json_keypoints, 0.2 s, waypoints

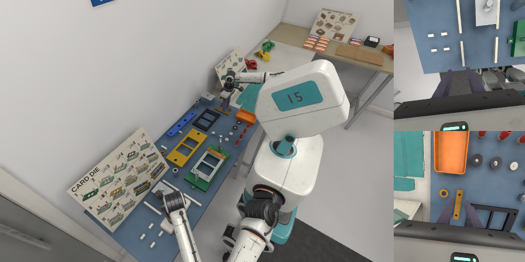R 488 -463 931, 0 0 -100, 7 100 0, 34. L 311 385 1001, 0 0 -100, 0 -100 0, 44. Base. Camera 126 569 1896, 33 -57 -75, -86 -51 2
{"right": {"points": [488.4, -463.1, 1051.1, 486.0, -489.7, 931.0, 489.6, -435.4, 931.3]}, "left": {"points": [310.8, 384.8, 1121.4, 311.1, 352.9, 1001.3, 311.4, 417.2, 1001.5]}, "base": [0.0, 0.0, 0.000]}

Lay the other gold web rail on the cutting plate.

{"right": {"points": [488.9, -463.3, 1048.5, 487.2, -490.6, 928.5, 490.8, -436.2, 928.5]}, "left": {"points": [310.8, 384.9, 1121.1, 311.0, 352.9, 1001.0, 311.3, 417.2, 1001.1]}}
